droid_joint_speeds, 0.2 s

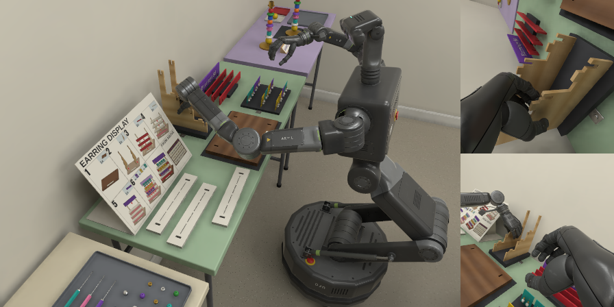R joints 67 74 -36 127 -85 39 -159, 460 -165 241, 25 60 -76, 71 42 56, 29, tips 15 25 124, 21 69 126, 4 69 126, -12 70 122, -27 72 109. L joints 86 26 -47 55 80 -70 -81, 735 187 109, 56 7 -83, -4 100 5, 24, tips 15 -27 124, 21 -66 125, 4 -66 125, -12 -67 122, -28 -69 109. Torso joints 176. Base. Camera -24 1233 977, 34 -67 -66, -89 -46 0

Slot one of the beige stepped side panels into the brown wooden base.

[0.00, 0.00, 0.00, 0.00, 0.00, 0.00, 0.00, 0.69, 0.000, 0.000, 0.000, 0.000, 0.000, 0.000, 0.000, 0.000, 0.000, 0.000, 0.000, 0.000, 0.000, 0.000, 0.000, -0.06, 0.07, 0.03, 0.14, 0.02, 0.01, 0.04, 0.85, -0.001, -0.027, -0.001, 0.000, 0.020, 0.000, 0.000, 0.026, 0.001, 0.000, 0.025, 0.000, 0.000, 0.024, 0.000, 0.000, 0.000, 0.000, 0.00]
